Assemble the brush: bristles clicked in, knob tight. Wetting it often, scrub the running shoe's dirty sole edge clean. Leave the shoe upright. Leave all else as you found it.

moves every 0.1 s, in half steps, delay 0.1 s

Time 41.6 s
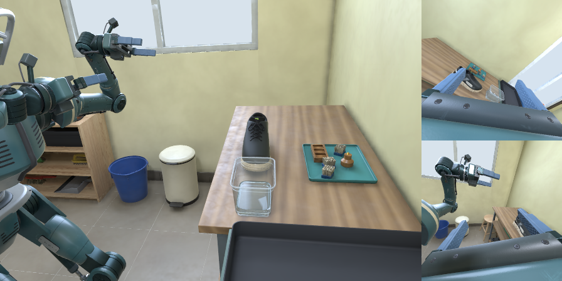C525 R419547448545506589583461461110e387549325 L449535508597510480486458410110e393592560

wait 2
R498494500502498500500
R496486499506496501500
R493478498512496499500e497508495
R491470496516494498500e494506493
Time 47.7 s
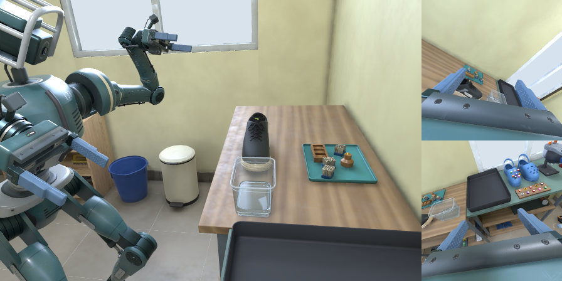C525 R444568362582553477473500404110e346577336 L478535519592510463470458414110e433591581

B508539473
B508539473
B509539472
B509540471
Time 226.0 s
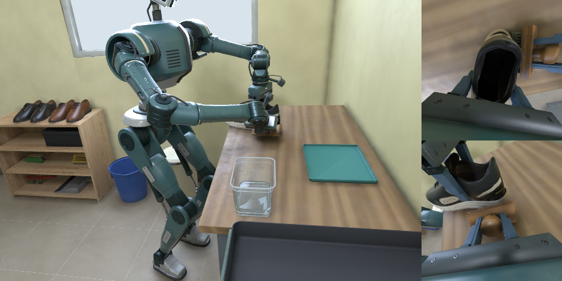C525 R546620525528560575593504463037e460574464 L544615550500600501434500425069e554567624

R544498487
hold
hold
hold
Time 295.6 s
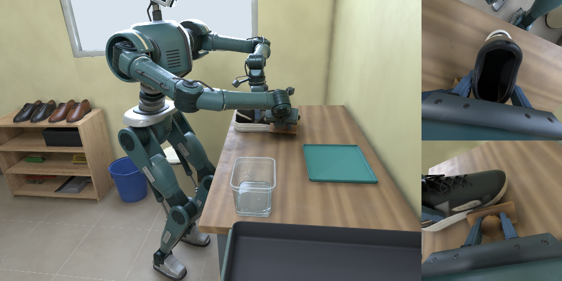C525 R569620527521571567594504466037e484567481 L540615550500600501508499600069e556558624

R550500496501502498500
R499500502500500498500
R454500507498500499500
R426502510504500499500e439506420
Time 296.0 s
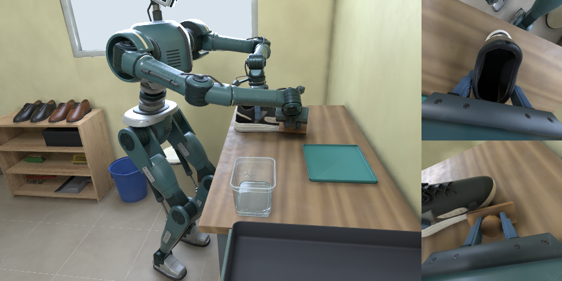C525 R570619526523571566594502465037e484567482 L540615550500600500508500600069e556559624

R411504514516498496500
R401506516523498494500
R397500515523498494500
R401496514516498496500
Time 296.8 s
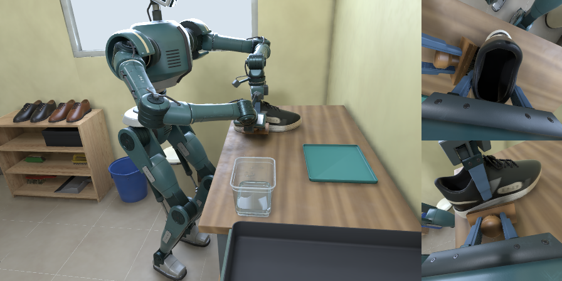C525 R536619530526559576594503465037e454572460 L540615550500600501508499600069e556558624

hold
R498494490
R492484477
R489468457500504500500
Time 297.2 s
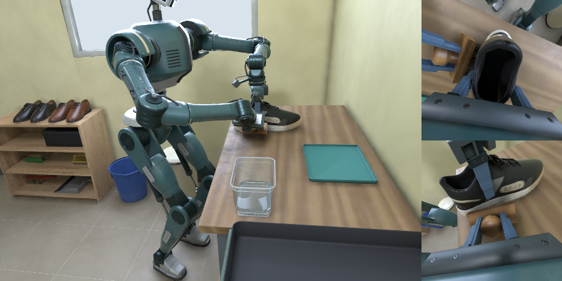C525 R535618528526559576594503466037e453571459 L540615550500600500508500600070e556558624

R488454443499508502500
R490440433498512507500
R493428430496520509500
R495422429494524510500e462436472 L500500500500502500500
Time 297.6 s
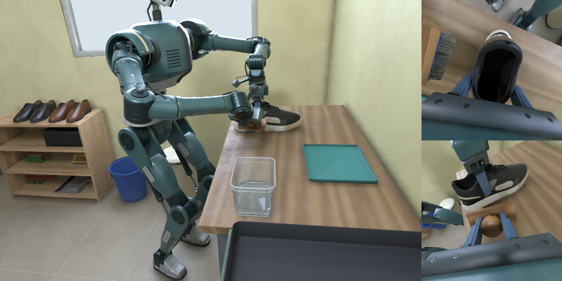C525 R533605515531562572590506457037e444563453 L540615550500600500508500600070e556558624

R495420431493526512500e466438478 L500500500500506500500
R497422429493528512500 L498500500500514500500
R495428429493530512500 L498500500500522500500
R496444425491532513500 L499500502500528500500
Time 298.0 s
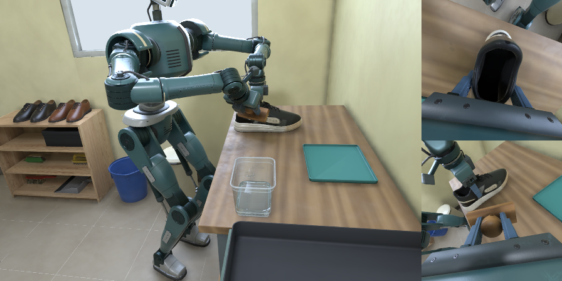C525 R532589500539568562578511438037e437551449 L540615550500600500518500598070e556558624

R495460423491532513500 L501500504500530500500
R494476419491532515500 L501500504500524500500
R494486417491532515500 L500500502502514500500
R494492415491534515500 L500500502502506500500
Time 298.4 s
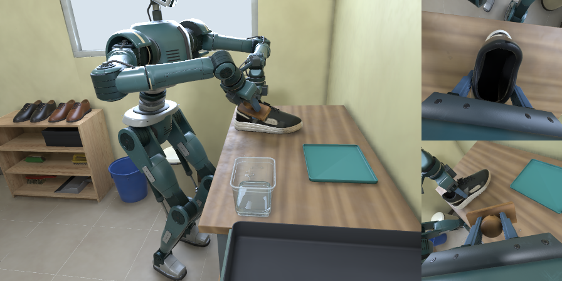C525 R530583482545576547560514421037e431546448 L540615551500600500534500594070e556558625

R494496415491534513500 L500500500
R492500416491534513500
R492502416491534515500
R492506416491534515500e494484501
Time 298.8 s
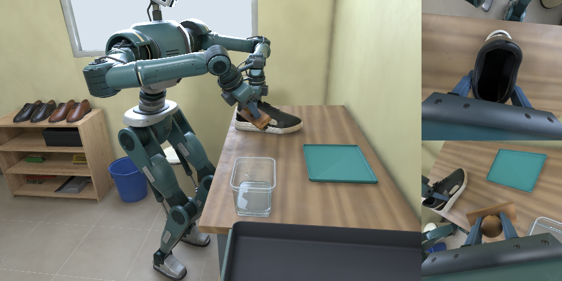C525 R528582464546583530536513408037e428543448 L540615551500600500535500594070e556558625

R492508416491534515500
R490510416491534515500
R490510416489534515500
R490510416489534513500
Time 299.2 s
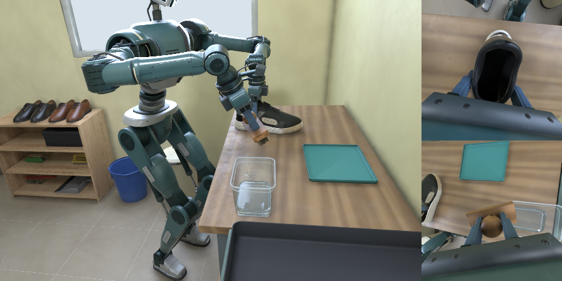C525 R526584446542590513510510401037e428541448 L540615551500600500535500594070e556558625

R490510418491534513500
R489512420491532513500
R490510426491530513500
R492508444494524510500
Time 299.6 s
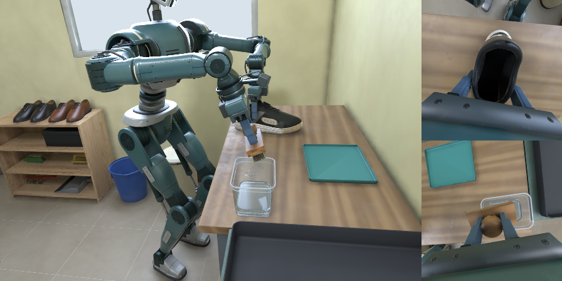C525 R523587428535594498485503401037e431540448 L540615551500600500535500594070e556558625

R493504465496516507500
R496502483
hold
hold
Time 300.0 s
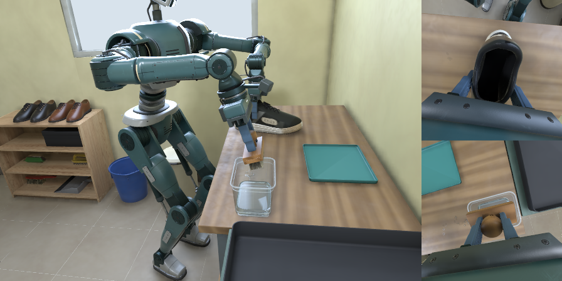C525 R522588424531595494478501402037e433540448 L540615551500600500535500594070e556558625

hold
hold
R502514500
R502534500
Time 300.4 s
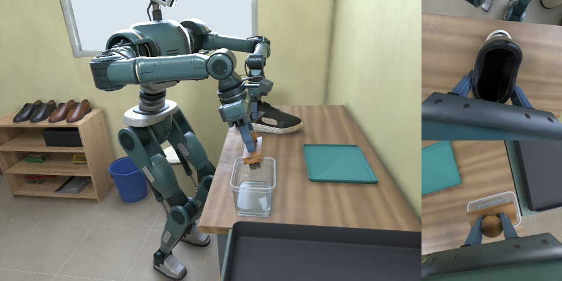C525 R522588424531595494478501402037e433540448 L540615551500600500535500594070e556558625

R500562500e500516500
R500584500e504520499
R500596500502500501500
R500592500
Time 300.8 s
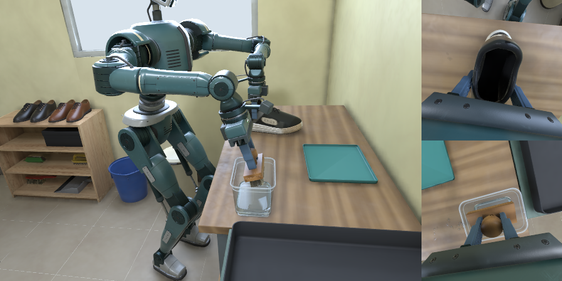C525 R522605423531595495478501402037e434545449 L540615551500600500535500594070e556558625

R500576502
R500556500
R500532500
hold
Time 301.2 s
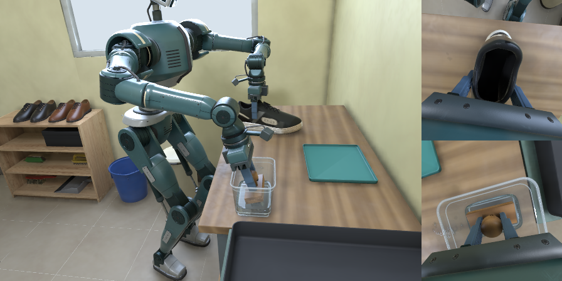C525 R522618423531595495478502402037e436549449 L540615551500600500535500594070e556558625

R498490500
R498476500
R500462500
R500460500
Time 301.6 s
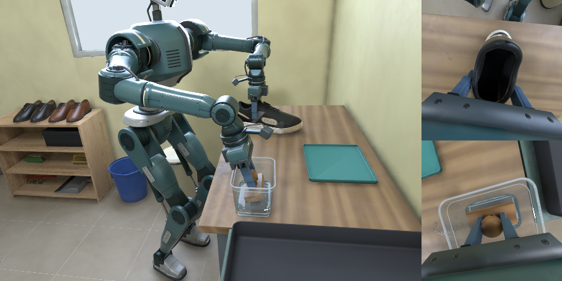C525 R522614424531595495478502402037e435548449 L540615551500600500535500594070e556558625

R502462500
R500466500
R500466500
R500466500
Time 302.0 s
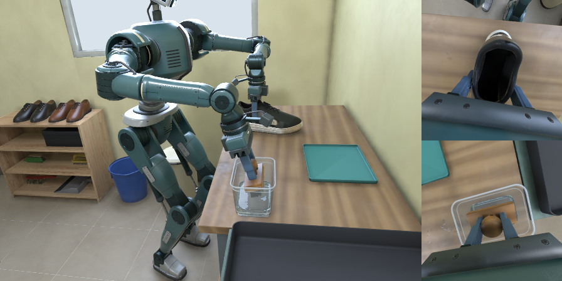C525 R522606424531595495478502402037e434546449 L540615551500600500535500594070e556558625

R502464500
R500460500
R500456500498500499500
R500452502
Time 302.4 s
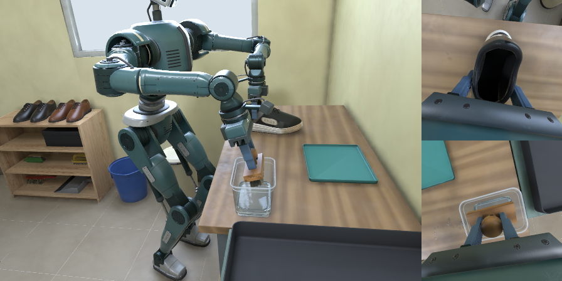C525 R522597423531595494478501402037e433543448 L540615551500600500535500594070e556558625

R501452506500498498500
R503454512501494498500
R503464530505488495500
R508474548506480490500
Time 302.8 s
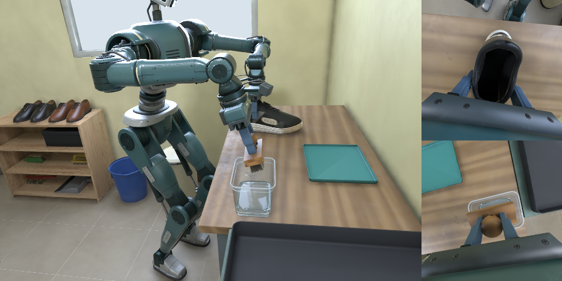C525 R523588427534594497483503402037e432541448 L540615551500600500535500594070e556558625

R510482566507472488500e479496499
R510486576509466485500
R511488580511466485500
R511490580511466485500
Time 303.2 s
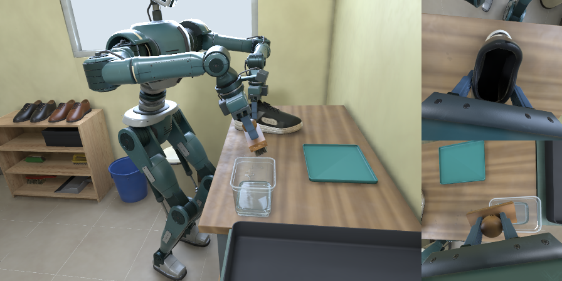C525 R525585442542590511506509401037e428541448 L540615551500600500535500594070e556558625

R509490580511464485500
R509490580511464485500
R509490580511466485500
R509492580511466485500
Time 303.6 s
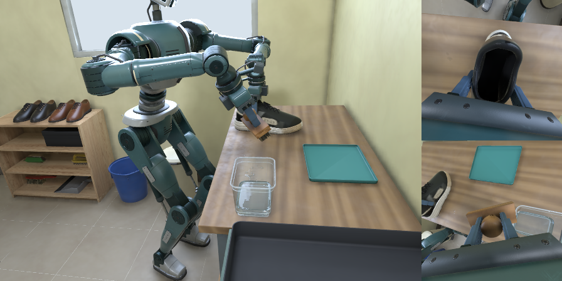C525 R528583460547583529533513407037e427543448 L540615551500600500535500594070e556558625

R509496580511466485500
R509500580511466485500
R507504579509466485500e513510501
R505510579509466485500e517514502
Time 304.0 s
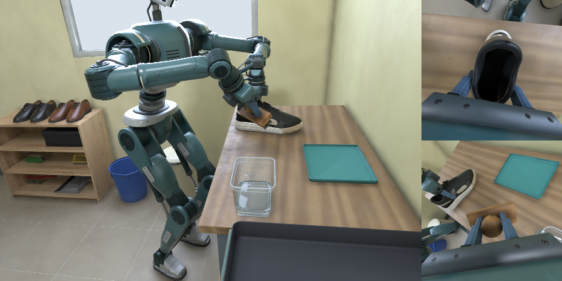C525 R530583477546576546557514419037e429546448 L540615551500600500535500594070e556558625

R507516579511466485500e521520503
R507526577511466485500e524528504
R506542573509468485500e526532506
R503560571509470485500
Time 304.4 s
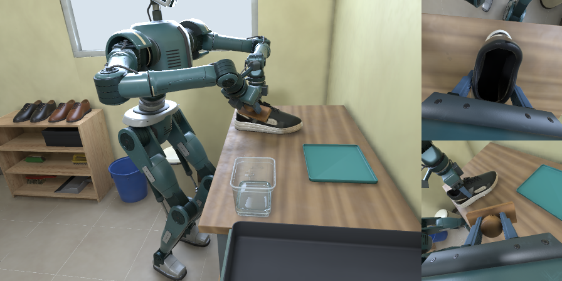C525 R531587492541568560575512435037e433550449 L540615551500600500535500594070e556558625

R502576567509470487500
R504582565509470487500
R503582563507472488500
R502576557507476488500
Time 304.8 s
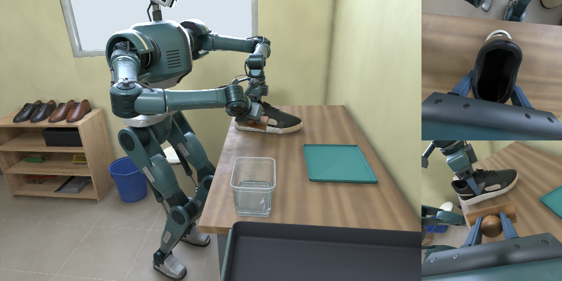C525 R532603506533560573589508454037e440560451 L540615551500600500535500594070e556558625

R502560543506482490500
R500538527502488493500
R501518512501494498500
hold
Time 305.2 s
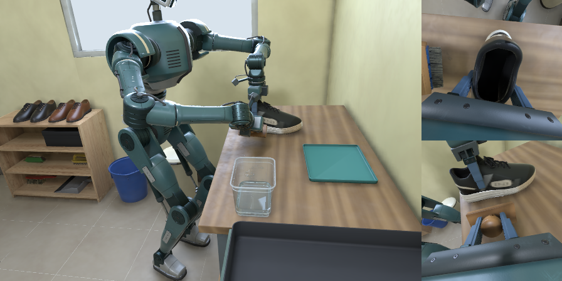C525 R533615514527556578594503465037e446569455 L540615551500600500535500594070e556558625

R500500500
hold
R504498499498500500500
R519500502494500501500
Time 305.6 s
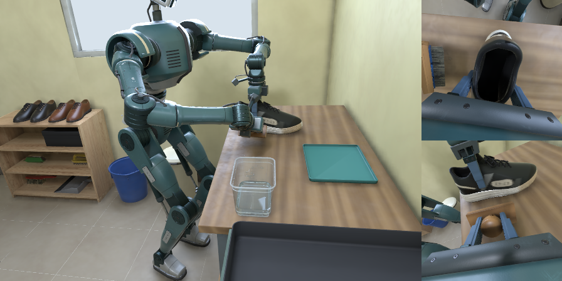C525 R533615515527556578594503466037e446570456 L540615551500600500535500594070e556558625

R539502507490500502500
R563504511486500503500
R581504513483500506500
R586504516481500507500e591472543
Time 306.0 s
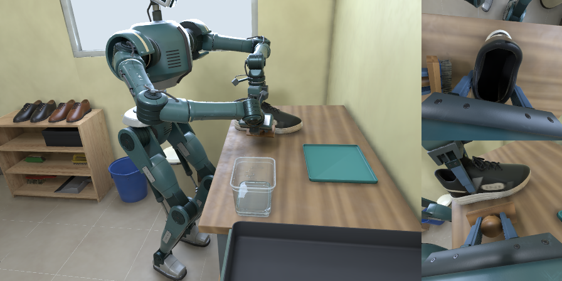C525 R543616516525563574594503466037e455569459 L540615551500600500535500594070e556558625

R579508520481500505500e582476548
R556512527486500503500e560490543 L500500500500498500500
R534516537
R518512533
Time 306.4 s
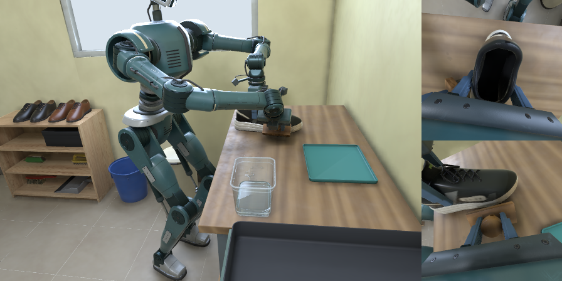C525 R558618522522571567594503466037e474565470 L540615551500600500534500594069e556558625

R515506521 L502500500
R541502498
R570502483
R537502491 L500500498500502500500
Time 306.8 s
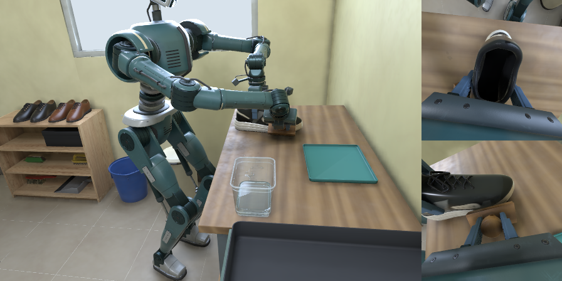C525 R564619523521571567594504466037e478566474 L540615551500600500534500594069e556558625

R468502512
R420502526 L498500499500504500500
R407502531 L498500500500506500500
R441502521
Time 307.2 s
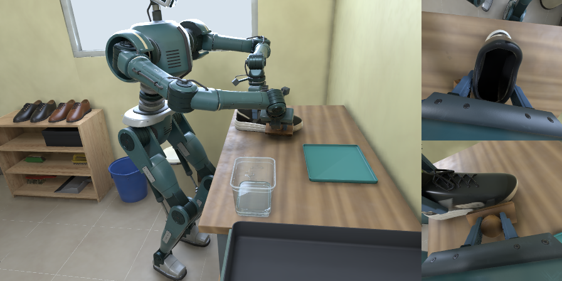C525 R555619526523571566594502465037e472566468 L540615551500600501535499594069e556558625

R514502497502498500500 L498500500500506500500
R552502485 L500500500500506500500
R539502490
R514502497500502500500
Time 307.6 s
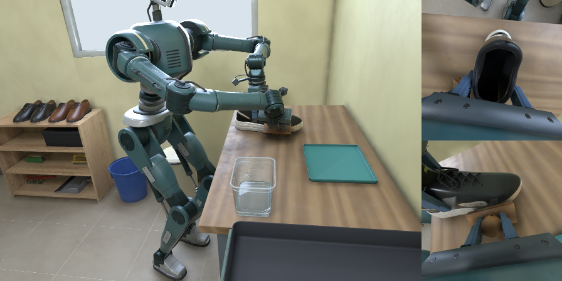C525 R559619525522571567594503466037e474567471 L540615551500600501536499593069e556558625

hold
hold
hold
R539502490 L498500499499506502500
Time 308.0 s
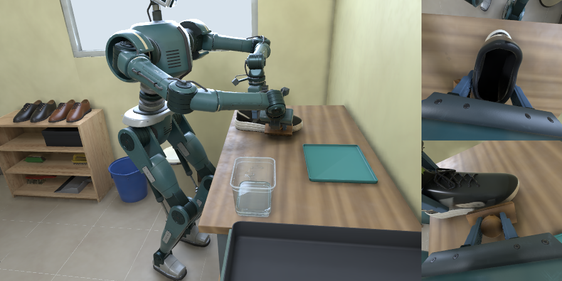C525 R560619525522570567594503466037e475567472 L540615551500600501536499593069e556558625

R575502479 L498500500
R551500490 L496500501499506502500
R482500509 L496500501500508502500
R433502523501502496500 L496500499500508500500
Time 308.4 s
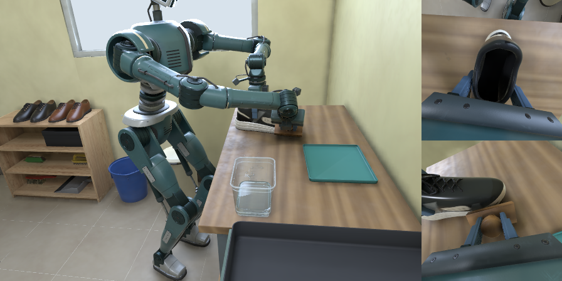C525 R568619522522571567594504466037e483566480 L540615552500600500538500593069e556558626

R411502530e432500432 L496500499500508500500
R424502527504498501500e449496453 L496502501499508502500
R489502505 L496502501499508502500
R556502484 L496502501499510502500
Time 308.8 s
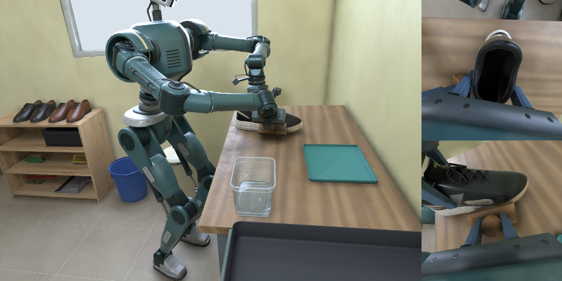C525 R554619526524569568594502465036e471566468 L540615552500600500540499592069e556557626

R588502474 L496500501
R588502474 L494500501500510502500
R545502489500502498500 L494500501500510502500
R478502510 L494502501
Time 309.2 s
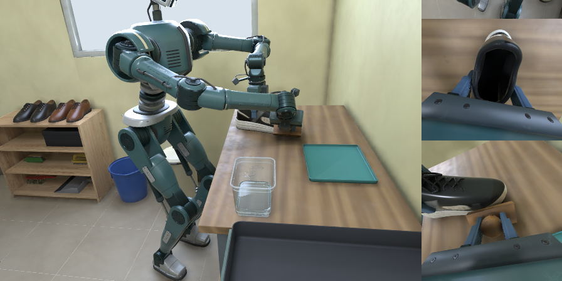C525 R569619521522569569594504466037e482567479 L540615553501600501542499591069e556557627

R432502523501502498500 L492502502500508502500
R411502530 L494502501500508502500
R426502526 L494502501499510502500
R489502507 L497502503
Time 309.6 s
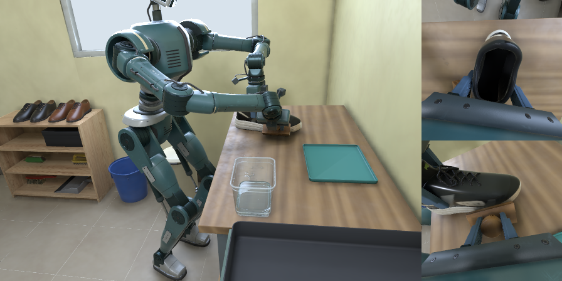C525 R555619526525569568593502464036e472567469 L540615553500600501545499589069e556557627

R554502487502496501500 L496502501500508502500
R585504477 L496502501500508502500
R587502477502500500500 L497502503500508502500
R549502488 L495502503500510502500
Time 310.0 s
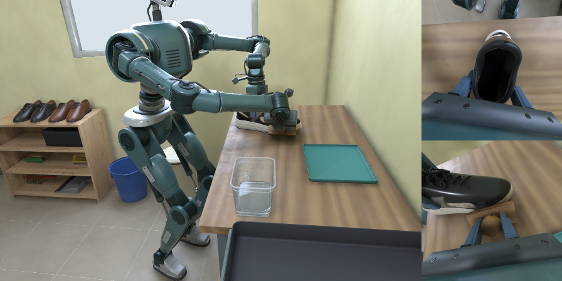C525 R567619521522568570594504467037e481568478 L540615554500600500548500588069e556557628

R483502508
R437502522 L492502502500508502500
R413502532502500500500e432502432 L494502501500508502500
R421502530e442498448 L495502503500508502500
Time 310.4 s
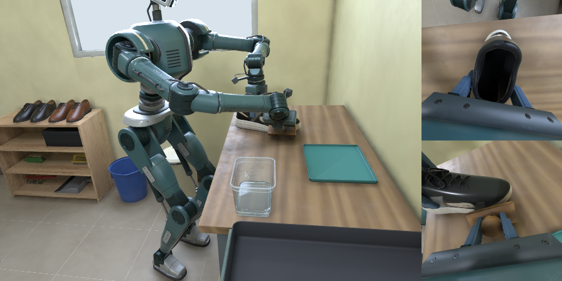C525 R558619524525568569593502465036e472568470 L539615555500600500550500587069e556557628

R482502511502498501500e490500492 L495502503500508502500
R549502488 L497502503500508502500
R585502477502498500500 L497502503499508502500
R589502476 L497502503500508502500
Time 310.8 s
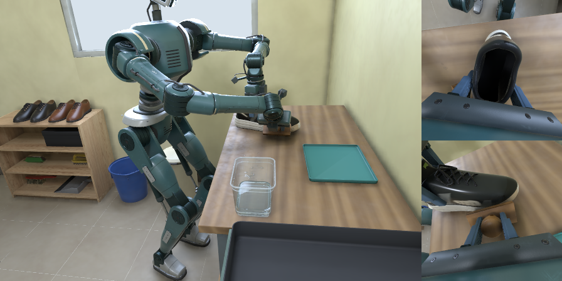C525 R562619523523567571594503466036e476568474 L539615555500600500552500585069e556557630

R556502486 L494502501500508502500
R491500506501502498500 L494502501
R443502520 L494502501500508502500
R416504529502500500500 L494502501
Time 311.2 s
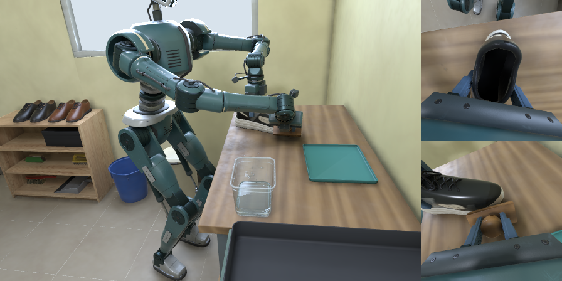C525 R563619522525566571594502465037e476569474 L539615556500600500554500584069e556557630

R415502531 L494502501500508500500
R471502515502498501500 L497502503
R541502492 L497502503500506502500
R581502478 L497502503500506502500
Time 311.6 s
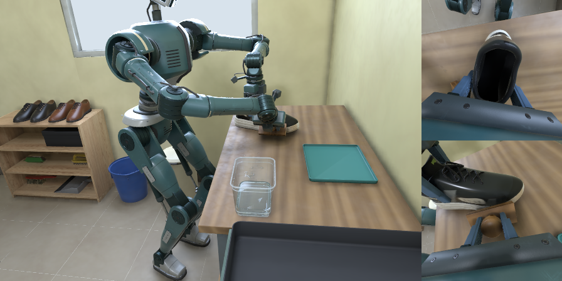C525 R555619525525565572594503465036e469569467 L539615556501600500555500583069e556557630

R585502477502500500500 L496502501500508502500
R569500481 L496502501
R516500500 L494502501
R459500516 L495502503500506502500
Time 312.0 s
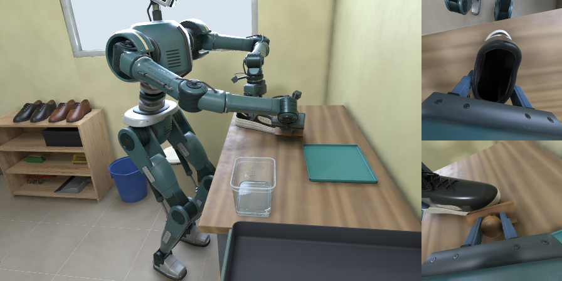C525 R569619521524565572594504466036e482569480 L539615557500600500557500583069e556557631

R422502527501500498500e435506429
R415502531 L496502501502506501500
R446502522 L496502501500506502500
R513502501502498501500 L496502501500506502500
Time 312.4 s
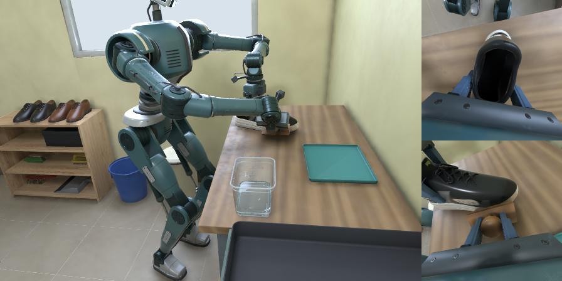C525 R555620525526564572594502465036e471569469 L539615557500600500558500582069e556557631

R551500490502496501500
R539500492 L498502500
R516500500
hold
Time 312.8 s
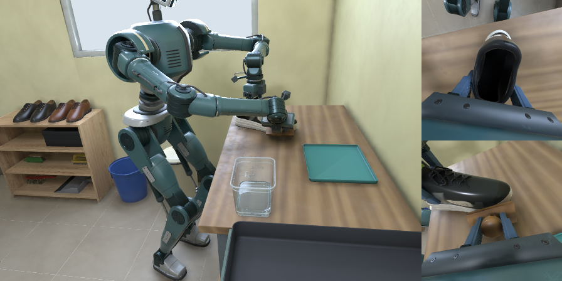C525 R561620523524563574594503466036e475570473 L539615557500600500558500581069e556557632

hold
R535502493 L496502501
R564502484 L496502501500506500500
R564498484
